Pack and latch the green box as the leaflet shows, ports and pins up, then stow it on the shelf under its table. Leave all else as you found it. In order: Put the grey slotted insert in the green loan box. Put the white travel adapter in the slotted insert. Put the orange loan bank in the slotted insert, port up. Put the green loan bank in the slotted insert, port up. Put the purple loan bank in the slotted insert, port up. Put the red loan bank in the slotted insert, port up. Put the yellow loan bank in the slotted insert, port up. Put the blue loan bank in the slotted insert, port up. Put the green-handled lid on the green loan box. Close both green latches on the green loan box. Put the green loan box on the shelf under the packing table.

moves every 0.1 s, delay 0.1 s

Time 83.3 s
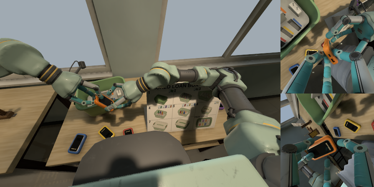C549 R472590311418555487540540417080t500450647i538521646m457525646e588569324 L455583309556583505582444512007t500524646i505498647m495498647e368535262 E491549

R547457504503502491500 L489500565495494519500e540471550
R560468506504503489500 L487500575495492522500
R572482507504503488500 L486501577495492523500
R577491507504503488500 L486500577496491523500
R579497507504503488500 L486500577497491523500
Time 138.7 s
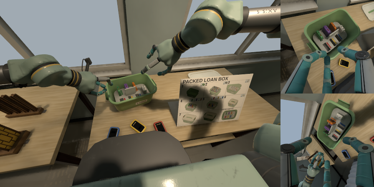C549 R514566343450579537515550415092t500446646i547527647m454527646e611515302 L455591334536579550586451515024t500540646i509495646m491495647e372536272 E491549

R510537475493500490500
R514554464490500486500
R516559460489500484500e489504512
R516562459488500484500e485505515
R517562459488500484500e482507518
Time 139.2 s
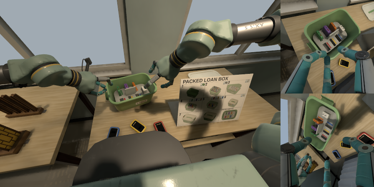C549 R518582333462588528522538410092t500446646i547527647m454527646e609517304 L455591334536579550586451515024t500540646i509495646m491495647e372536272 E491549

R516562459488500484500e478509522
R517562458487500483500
R516563458487500483500
R516563459488499483500
R515562461489499484500
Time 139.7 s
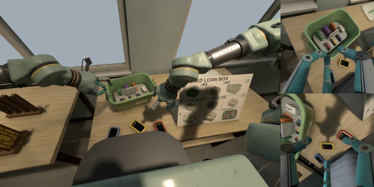C549 R525607317483598513528517405092t500446646i547527647m454527646e601520312 L455591334536579550586451515024t500540646i509495646m491495647e372536272 E491549

R515560464489499486500
R512558471492500489500e475546526
R508553480494500493500e483549520
R504538488497500496500
R502521494
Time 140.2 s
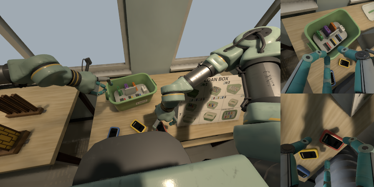C549 R531631306499600500530501405092t500446646i547527647m454527646e590535323 L455591334536579550586451515024t500540646i509495646m491495647e373536272 E491549

hold
hold
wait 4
R501499499
R502499500
hold
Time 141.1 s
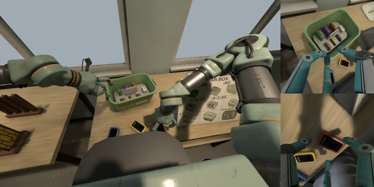C549 R531635305500600500530500405092t500446646i547527647m454527646e588541324 L455591334536579550586451515024t500540646i509495646m491495647e372536272 E491549

hold
hold
hold
R500510499
R500521499
R501530498
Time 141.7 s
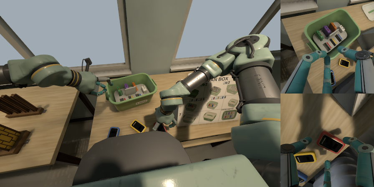C549 R531635305500600500530500405092t500446646i547527647m454527646e589541324 L455591334536579550586451515024t500540646i509495646m491495647e372536272 E491549

R501530499
R501525499e502530501
R500518499e504525500
R500510499
hold
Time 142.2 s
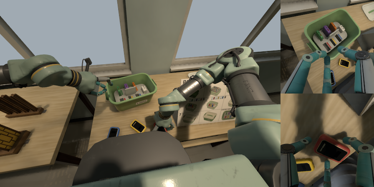C549 R531645305500600500530500405092t500446646i547527647m454527646e588551325 L455591334536579550586451515024t500540646i509495646m491495647e373536272 E491549

hold
hold
hold
Rt500505500i496497500m505497500
hold
Rt500505500i496497500
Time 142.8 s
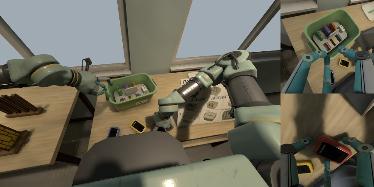C549 R531647305500600500530500405087t500448646i545526647m456526646e588553325 L455591334536579550586451515024t500540646i509495646m491495647e373536272 E491549

Rt500505500i496497500m504497500
Rt500505500i496498500m504497500
Rt500505500i496498500m504498500
Rt500505500i496498500m504498500
Rt500505500i496498500m504498500
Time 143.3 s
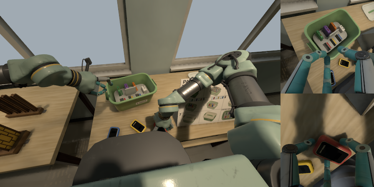C549 R531647305500600500530500405073t500456646i539523647m462522646e588553325 L455591334536579550586451515024t500540646i509495646m491495647e373536272 E491549

Rt500505500i496498500m504498500
Rt500499500i500501500m504498500
Rt500503499i496498499
Rt500510498i487492497m512493497
Rt500517496i478487494m521488493
Rt500518496i476487493m523487492
hold
Ri477489493
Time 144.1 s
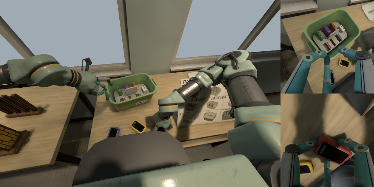C549 R531647305500600500530500405063t500462646i536520646m466519646e588553325 L455591334536579550586451515024t500540646i509495646m491495647e372536272 E491549

Rm523489492
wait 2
R501492499 L514481492491506497500e503499506
R501484499 L527463484483512493500
R499468500500503502500 L540449478475518489500
R496453502500507504500 L547448475473520488500
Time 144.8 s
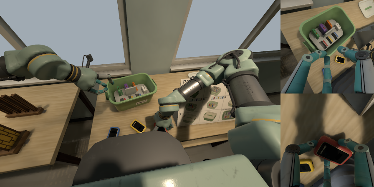C549 R531644305500600500530500405062t500463646i536520646m466519646e589552325 L459586332542582540585449515024t500540646i509495646m491495647e374535273 E491549

R488444507497518510500i476490493 L549467480478517489500
R479443513494530516500e535480481 L546491486484513492500
R472447518490541522500 L534505492491507495500
R467452522487546525500t500514496m524490492
R465455523482548526500 L508503498
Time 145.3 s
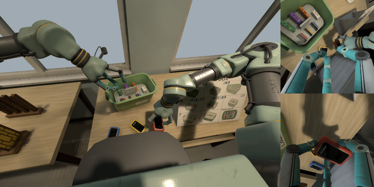C549 R524625309482598497497496400062t500463646i536521646m466519646e598544320 L476578325556582510581443513024t500540646i509495646m491495647e382532283 E491549

R464457524479548526500
R464457524474547525500e519520488
R464458524471545525500e514520491
R464458524467543525500
R464458524465541524500
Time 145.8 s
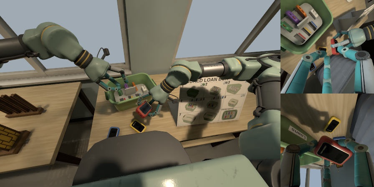C549 R509608318447584490447458427062t500463646i536520646m466519646e609550314 L477578325557582509581443513024t500540646i509495646m491495647e383533284 E491549

R464458524461538524500i475491493m525491492
R465460523460535522500
R474470517469525517500
R484481510
R493491503492506505500
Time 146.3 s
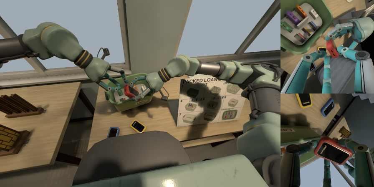C549 R495593327421560487442420485062t500463646i536521646m466519646e609559314 L477578325557582509581443513024t500540646i509495646m491495647e383533284 E491549

hold
hold
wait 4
L501500499
hold
Rt500513496i474492492m526491491
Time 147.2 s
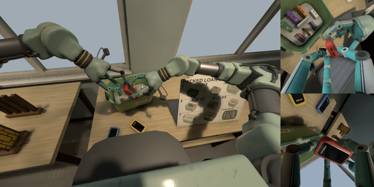C549 R494592327419557487444418490062t500463646i536521646m466519646e609560314 L477578325557582509581443513024t500540646i509495646m491495647e383533284 E491549

R499498498 L500499499
Rm525492492
hold
hold
L506507498t500496500i496503500m505503499
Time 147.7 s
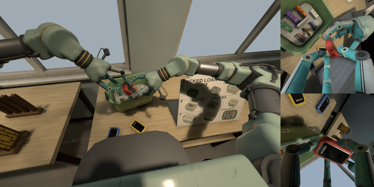C549 R494592327419557487444418490062t500464646i536521646m466520646e609560314 L477578325557582509581443513024t500540646i509495646m491495647e383533284 E491549

L511515498
L512517498t500496500i496503500
L509513498t500496500
Rm525493492 L506506499t500500501i497501499m502501499
L504502499t500489497i484508490m515508490
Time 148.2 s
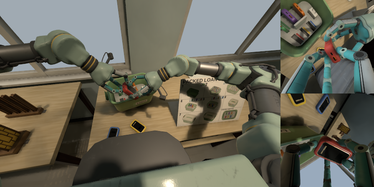C549 R494592327419557487444418490062t500463646i536521646m466520646e609560314 L480583325557582509581443513017t500535647i507497648m493497647e385535287 E491549

R500498498 L503499499t500478491i472515477m527515477
L503498499t500470486i466519466m534519466
Rt500511497 Li467518467m534518468
Li466518467
hold
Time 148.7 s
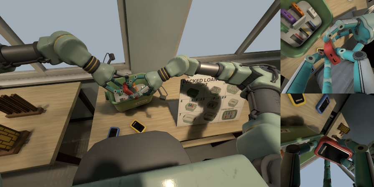C549 R494592327419557487444418490062t500464646i536521646m466520646e609560314 L482584325557582509581443513012t500532645i505498646m495498646e386535288 E491549

Lt500473488m534519468
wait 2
Rt500506498i487496497m513496497
R500499499t500499500i499500500m501500500
R501498499t500499500i501501500m499501500
R504496499t500498500i502501500m498501500
R515489501501500500500t500497500i503502500m498502500
R525482503505498500500t500490500i506504500m494504500 L498498502500500502500
R529481506518490499500t500486500i510506500m489507500 L488499518495495517500
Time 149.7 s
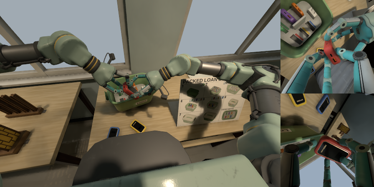C549 R496591328419557487444418489070t500459646i539523646m463521646e610560313 L482584325556582509581443513012t500532645i505498646m495498646e386535288 E491549

R527484507532482498500i506504500m491505500 L476501537490489533500
R521490508543476497500m495503500 L468506550487484545500
R516495509549472497500t500498501i501500500 L466515552488482547500
R511499508551471496500 L474530539492486537500
R508500507551470495500e502490498 L483545523
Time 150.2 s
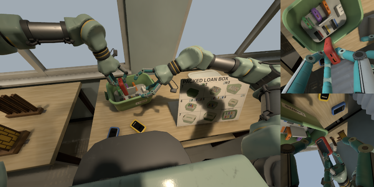C549 R505587331422563494452435441092t500446646i546527646m453527646e615556308 L471588340515599502594485531012t500532645i505498646m495498646e403522296 E491549

R505501506551469493500e502490499 L491557509499496511500
R504501506550468492500e499488500 L494561502
R504501507550466490500 L497546499
R505502507549466488500
R506502507548465486500
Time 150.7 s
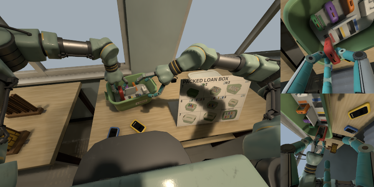C549 R508588335428569507485495401092t500446647i547527647m453527646e617552307 L468608344500600500593500536012t500532645i505498646m495498646e413528303 E491549

R506502507547465485500
R505502507546464483500
R505502507544463482500
R504502507543463480500
R505502507542462479500e494482503
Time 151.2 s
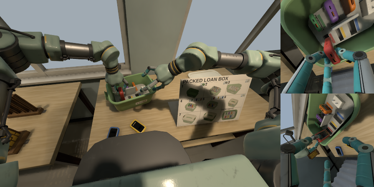C549 R511589339436575520535551422092t500446647i547527647m453527646e616548308 L468610344500600500593500536012t500532645i505498646m495498646e413530304 E491549

R505502507541462478500e493480503
R505501507540461477500
R505501507539461475500
R505502506536463475500
R503501504527473481500
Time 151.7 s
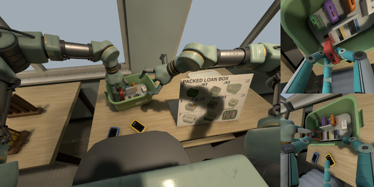C549 R513590342446578532579560486092t500446647i547527647m453527646e613540308 L468609344500600500593500536012t500532645i505498646m495498646e413530304 E491549

R502500502
R500499500507493495500
hold
hold
hold
